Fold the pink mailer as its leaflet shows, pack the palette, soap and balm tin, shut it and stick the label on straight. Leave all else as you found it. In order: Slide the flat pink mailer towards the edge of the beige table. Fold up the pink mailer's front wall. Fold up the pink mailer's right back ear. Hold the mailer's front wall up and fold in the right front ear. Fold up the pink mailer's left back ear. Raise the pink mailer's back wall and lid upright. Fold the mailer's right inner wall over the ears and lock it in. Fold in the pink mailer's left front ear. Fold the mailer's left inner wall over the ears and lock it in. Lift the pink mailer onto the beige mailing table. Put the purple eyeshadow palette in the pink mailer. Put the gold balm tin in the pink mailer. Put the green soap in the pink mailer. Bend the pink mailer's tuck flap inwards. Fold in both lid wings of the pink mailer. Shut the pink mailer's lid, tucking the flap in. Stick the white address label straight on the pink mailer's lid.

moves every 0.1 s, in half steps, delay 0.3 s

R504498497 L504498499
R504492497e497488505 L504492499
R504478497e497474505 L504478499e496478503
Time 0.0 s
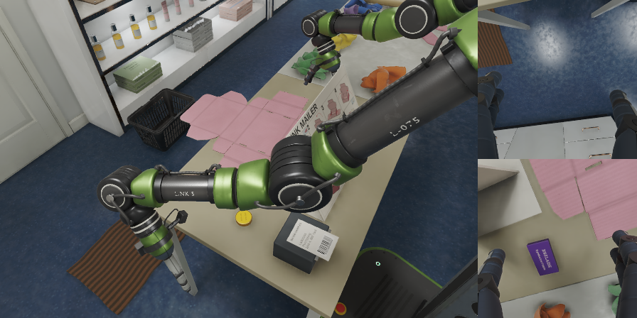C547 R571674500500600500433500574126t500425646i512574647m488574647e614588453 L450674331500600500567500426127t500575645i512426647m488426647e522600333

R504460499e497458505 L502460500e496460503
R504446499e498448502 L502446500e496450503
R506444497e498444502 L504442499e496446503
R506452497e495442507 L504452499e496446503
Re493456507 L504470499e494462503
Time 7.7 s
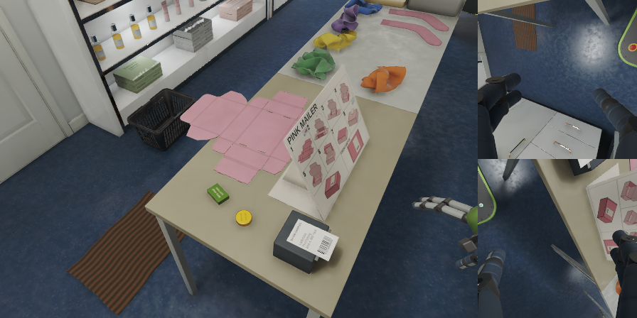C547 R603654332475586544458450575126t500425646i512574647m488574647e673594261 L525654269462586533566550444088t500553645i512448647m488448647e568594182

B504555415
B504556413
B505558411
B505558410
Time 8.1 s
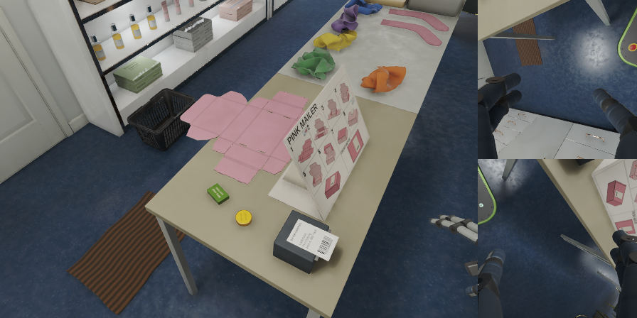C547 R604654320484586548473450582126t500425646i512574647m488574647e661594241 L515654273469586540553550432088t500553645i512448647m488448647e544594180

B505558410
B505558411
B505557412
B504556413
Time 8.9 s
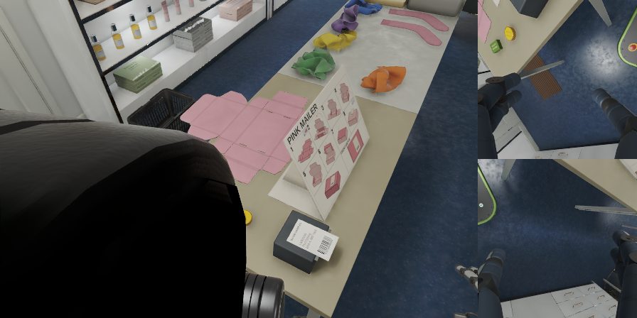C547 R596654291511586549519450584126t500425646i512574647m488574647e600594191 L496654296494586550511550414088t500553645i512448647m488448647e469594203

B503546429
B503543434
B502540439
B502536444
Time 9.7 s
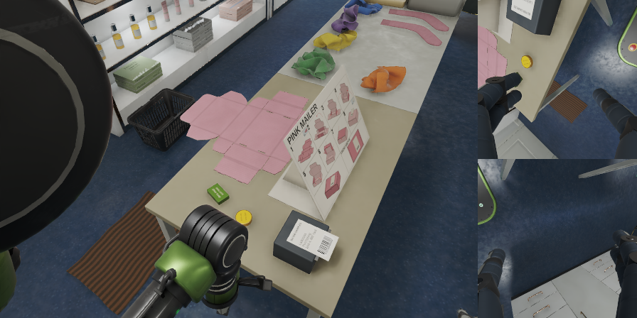C547 R581654275528586542549450571126t500425646i512574647m488574647e554594181 L490654317513586549479550416088t500553645i512448647m488448647e434594237

B500515477
B500510485
B500505492
B500503498
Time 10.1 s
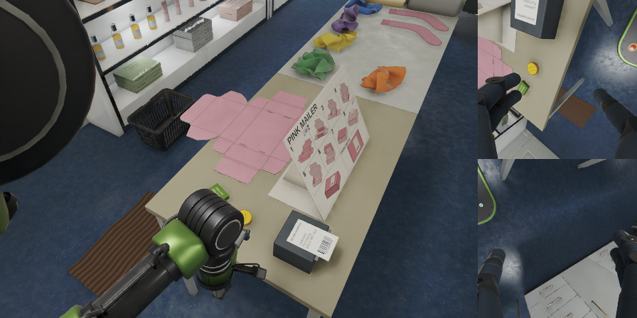C547 R576654271533586538557450565126t500425646i512574647m488574647e536594181 L491654323518586547469550419088t500553645i512448647m488448647e425594251

B500507500
B500514500
B500522500
B500530500
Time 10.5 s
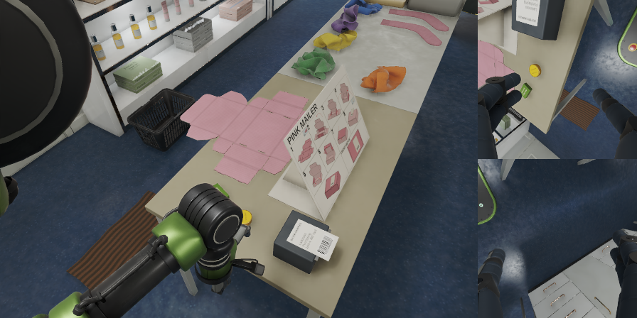C547 R575654271534586537558450564126t500425646i512574647m488574647e534594181 L490654324519586546467550420088t500553645i512448647m488448647e424594253

B500538500
B500544500
B500549500
B500554500
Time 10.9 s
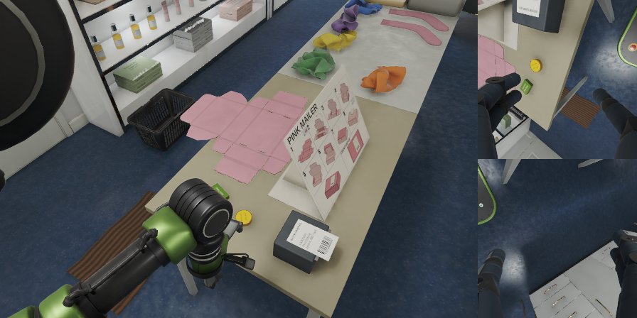C547 R569654274533587538558450564126t500425646i512574647m488574647e528594186 L485654328519586547467550420088t500553645i512448647m488448647e417594257

B500559500
B500563500
B500566500
B500569500
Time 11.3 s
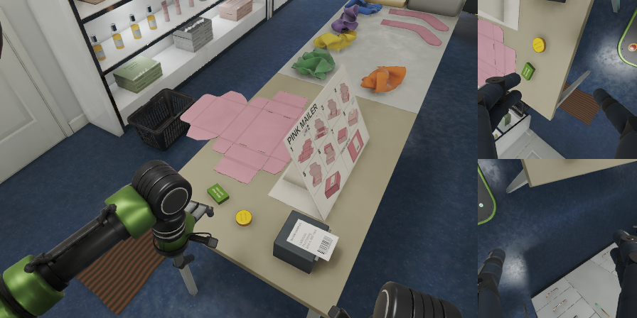C547 R552654285533586537558450564126t500425646i512574647m488574647e511594196 L468654339519586547467550420088t500553645i512448647m488448647e400594268

B500571500
B500572500
B500573500
B500572500
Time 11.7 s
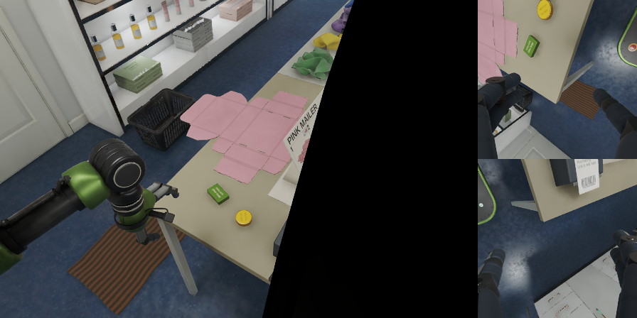C547 R529654300534586537558450564126t500425646i512574647m488574647e489594211 L445654353519586546467550420088t500553645i512448647m488448647e378594283

B500571500
B499568500
B499566500
B500562500
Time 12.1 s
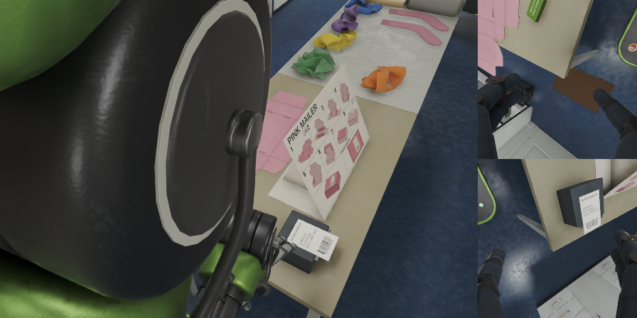C547 R504654316534586537558450564126t500425646i512574647m488574647e463594227 L420654370519586546467550420088t500553645i512448647m488448647e353594299

B501558501
B500553501
B500547500
B500541499
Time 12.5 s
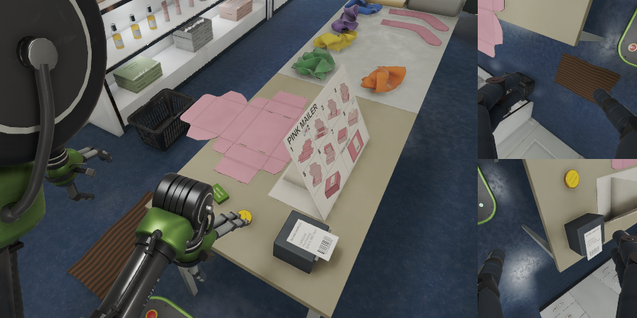C547 R481654331534586537558450564126t500425646i512574647m488574647e440594241 L396654384519586546467550420088t500553645i512448647m488448647e330594313

B500534500
B500528500
B500520500
B500513500
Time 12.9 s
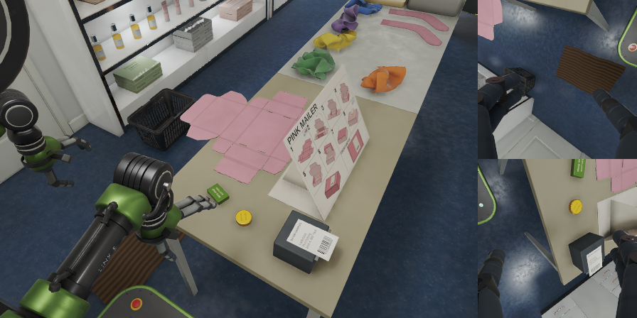C547 R464654342534586537558450564126t500425646i512574647m488574647e424594252 L379654395519586546467550420088t500553645i512448647m488448647e313594324

hold
B500503497
B500506490
B500511483
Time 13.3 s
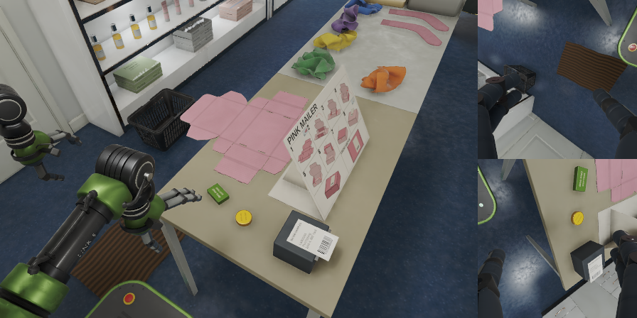C547 R456654347534586537558450564126t500425646i512574647m488574647e416594257 L371654400519586546467550420088t500553645i512448647m488448647e305594329

B500516476
B501521469
B501526462
B501530455
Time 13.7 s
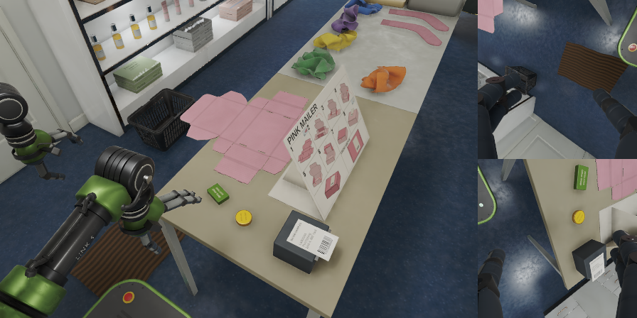C547 R456654345534587536560450562126t500425646i512574647m488574647e410594258 L373654401520586546465550421088t500553645i512448647m488448647e302594334

B501533449
B502537443
B503541438
B503544432
